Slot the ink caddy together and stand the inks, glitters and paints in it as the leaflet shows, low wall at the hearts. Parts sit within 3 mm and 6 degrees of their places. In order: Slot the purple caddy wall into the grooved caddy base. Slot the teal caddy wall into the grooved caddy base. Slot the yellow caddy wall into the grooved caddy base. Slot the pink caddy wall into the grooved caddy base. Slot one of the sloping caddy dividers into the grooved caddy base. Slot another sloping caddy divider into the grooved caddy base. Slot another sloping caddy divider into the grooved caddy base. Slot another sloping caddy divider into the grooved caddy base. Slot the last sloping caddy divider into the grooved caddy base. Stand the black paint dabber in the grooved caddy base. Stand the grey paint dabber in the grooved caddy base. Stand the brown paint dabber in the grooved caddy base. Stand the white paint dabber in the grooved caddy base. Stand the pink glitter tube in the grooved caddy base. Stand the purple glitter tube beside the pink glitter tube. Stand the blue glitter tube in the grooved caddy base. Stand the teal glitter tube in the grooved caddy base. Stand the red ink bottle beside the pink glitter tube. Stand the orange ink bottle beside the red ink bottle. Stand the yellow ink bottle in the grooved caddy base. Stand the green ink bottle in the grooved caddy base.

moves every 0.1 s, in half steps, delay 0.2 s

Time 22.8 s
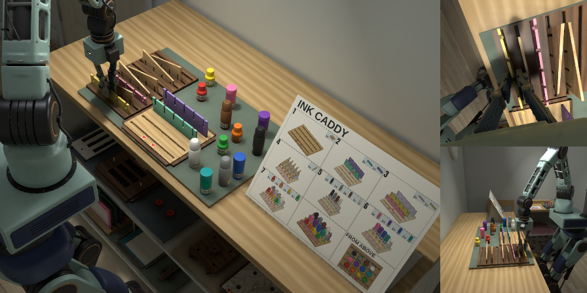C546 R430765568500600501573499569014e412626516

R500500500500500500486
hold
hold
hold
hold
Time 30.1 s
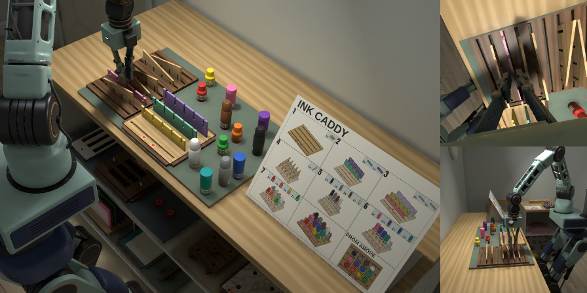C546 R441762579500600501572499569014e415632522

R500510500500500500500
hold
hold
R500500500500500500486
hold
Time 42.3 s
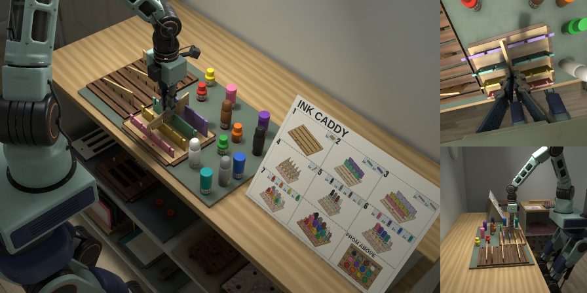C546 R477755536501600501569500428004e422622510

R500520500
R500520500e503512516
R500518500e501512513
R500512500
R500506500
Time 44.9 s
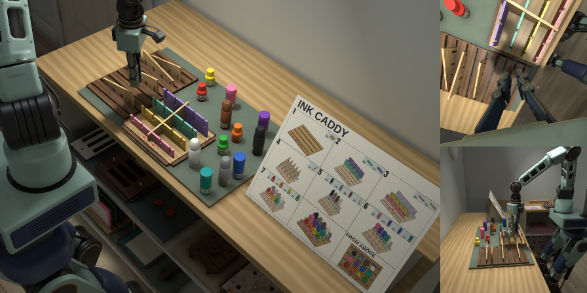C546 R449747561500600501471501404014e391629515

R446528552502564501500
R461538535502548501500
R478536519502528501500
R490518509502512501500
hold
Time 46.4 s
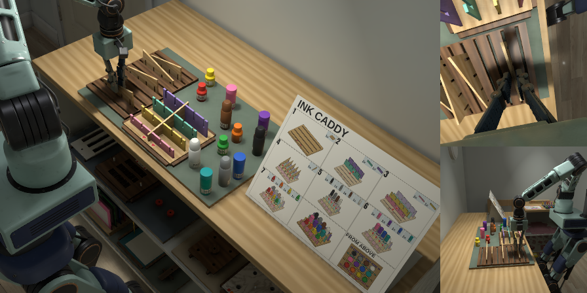C546 R436765573500600501428500431014e381645525

hold
R500498500500500500486
hold
hold
hold
hold
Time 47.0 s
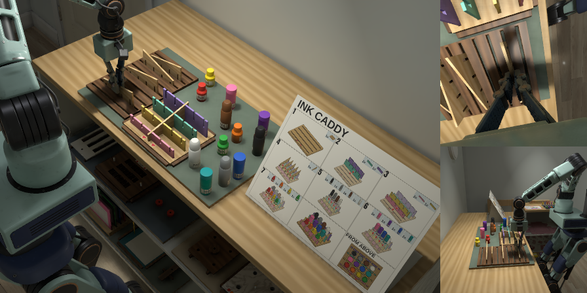C546 R436765573500600501428500431004e381645525

hold
R500472500
R503440497500498500500
R516420485500486500500
R530418471500470500500e518448464
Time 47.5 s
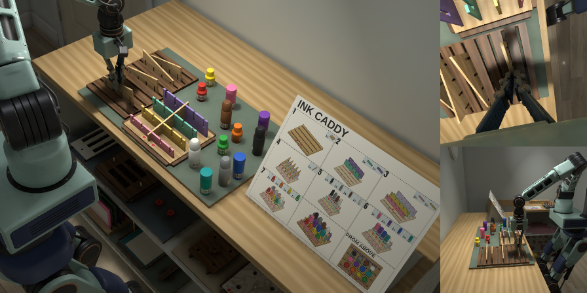C546 R436759573500600501428501430004e381642522

R549434456499452502500
R562454444497438501500
R571474437498432499500
R572488433498432499500
R572494433498432499500e561468480
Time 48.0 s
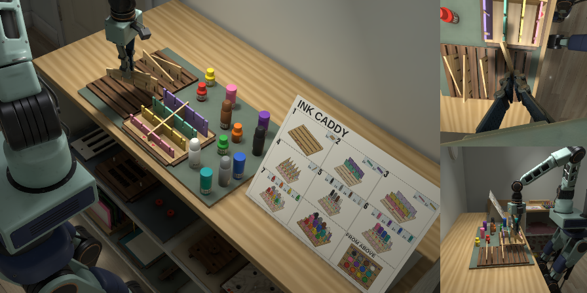C546 R450743560499600501468501405004e392627513

R574496434500430500500e561472480
R572498433500430500500
R572498433501430498500
R574500434499430497500
R572502435498434499500
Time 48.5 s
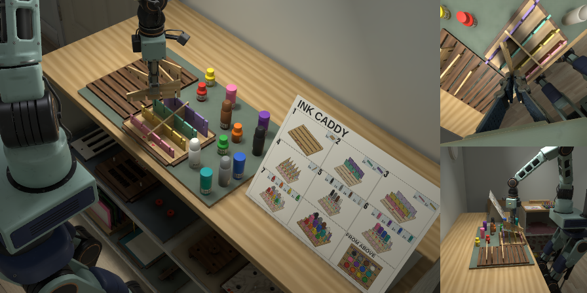C546 R471742541500600501533501406004e410618506

R558510447498446499500
R542514462500462500500
R522510481501480498500
hold
R500500500
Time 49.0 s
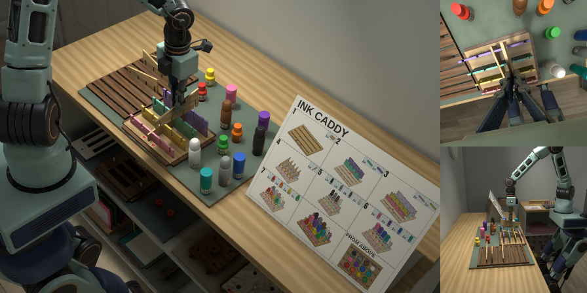C546 R485744529500600501570501428004e423617503

R500500500
hold
R498504499500502500500
R496510499498504499500e493506512
R496518499e496510516
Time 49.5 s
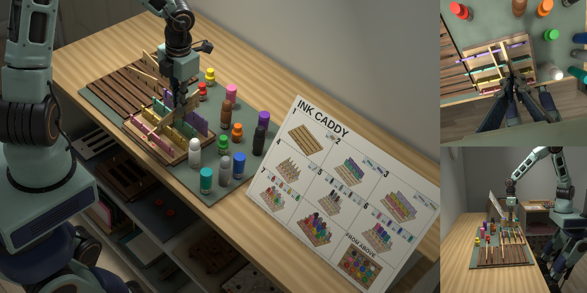C546 R485744529500600501569500428004e423617503

R498526499e505512515
R499534497e513514518
R500538500e514516520
R500534500e514516518
R500530500e511512515
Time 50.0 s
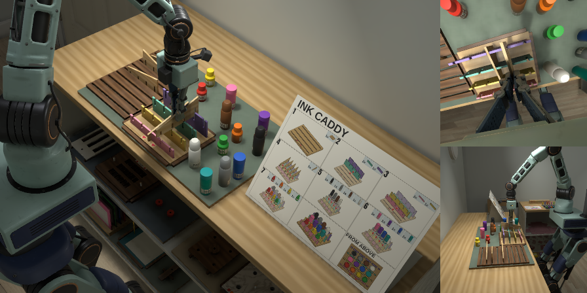C546 R484752528501600500568500427004e425621508

R500524500
R500522500
R500518500
R500518500
R500518500
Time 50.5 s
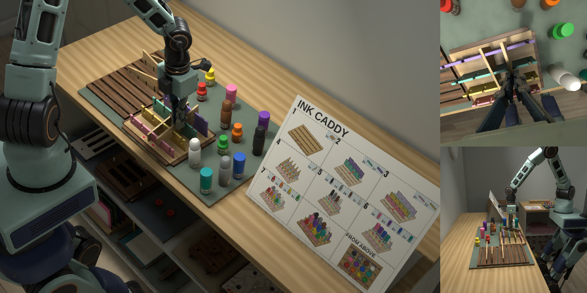C546 R484759528501600500568500427004e428624511

R500514500
hold
hold
hold
R500502500500500500510
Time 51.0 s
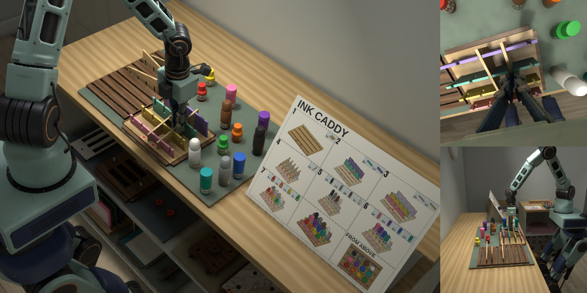C546 R484762528501600500568500427004e429625513

R500502500500500500508
hold
hold
R500482500
R500454500
R499428504
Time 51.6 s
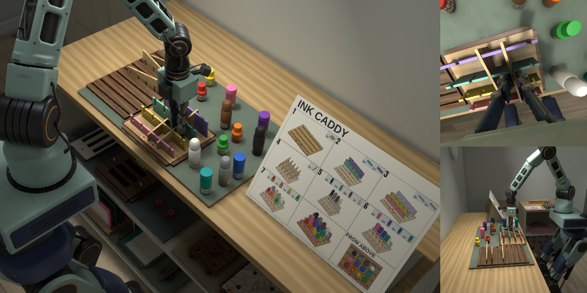C546 R484762528501600500568500427014e429624512

R496412509
R488416525500514500500e454474468
R475432550500538500500e447490493
R462458571499554502500e448510519
R456488584499564502500e453526540
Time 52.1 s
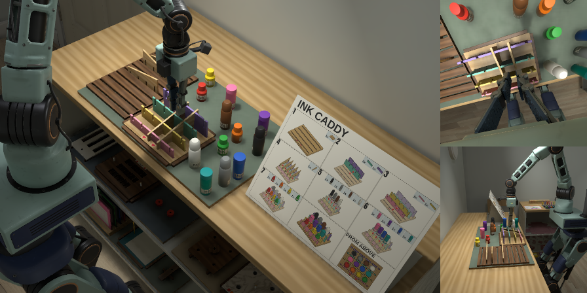C546 R482741532501600501562500422014e417617503

R455510590500566500500e454538553
R455520592500566500500
R455524590500568500500
R454526587500568500500
R455526586502566501500
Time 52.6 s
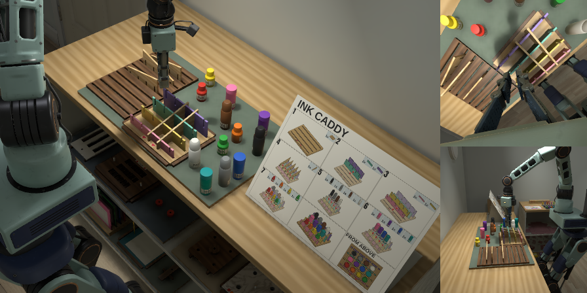C546 R470741556500600500507500400014e405627517

R457526586503566499500
R457528586503566499500e465564542
R457534584502566501500e469568542
R464538572502556501500
R475540550502538501500
